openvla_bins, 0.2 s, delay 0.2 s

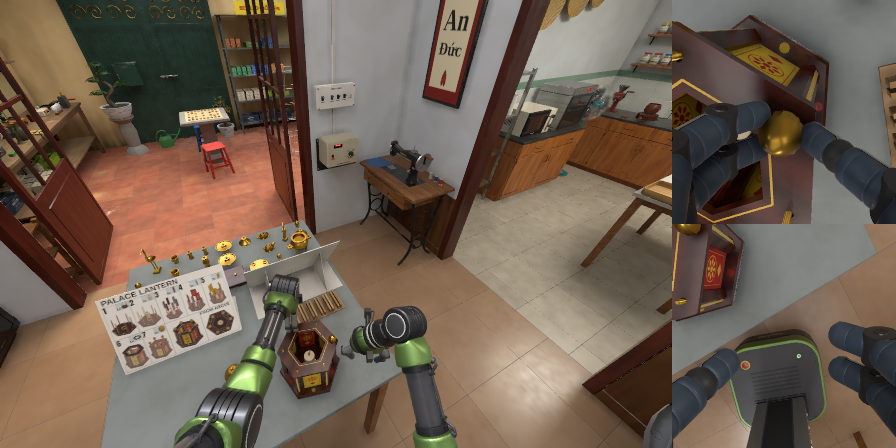R 80 370 737, 0 67 74, 100 -1 1, 53, tips 0 -36 145, 12 35 146, -12 34 146. L -153 360 934, 2 90 44, -9 -43 90, 17, tips 0 18 145, 12 -17 147, -12 -16 146. Base. Head -6 38. Camera 1841, 0 -79 -62

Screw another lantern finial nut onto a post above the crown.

128 128 128 128 128 128 108 128 128 128 128 128 128 128 128 128 128 128 128 128 128 128 4 128 130 130 128 127 129 128 128 128 128 128 128 128 128
